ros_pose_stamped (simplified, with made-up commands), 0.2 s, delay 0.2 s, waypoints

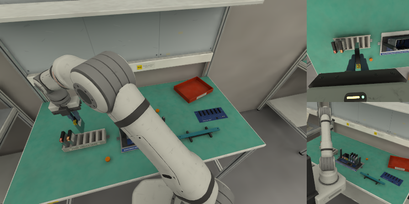R 430 495 224, 0 -4 -100, 19 -98 4, 13. Base. Camera 3 146 775, 68 -4 -73, -5 -100 0
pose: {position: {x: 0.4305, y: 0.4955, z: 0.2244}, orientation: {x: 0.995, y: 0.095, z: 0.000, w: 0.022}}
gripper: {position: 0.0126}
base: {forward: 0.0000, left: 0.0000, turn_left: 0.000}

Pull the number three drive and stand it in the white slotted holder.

pose: {position: {x: 0.4275, y: 0.5338, z: 0.1942}, orientation: {x: 0.995, y: 0.096, z: -0.002, w: 0.004}}
gripper: {position: 0.0000}
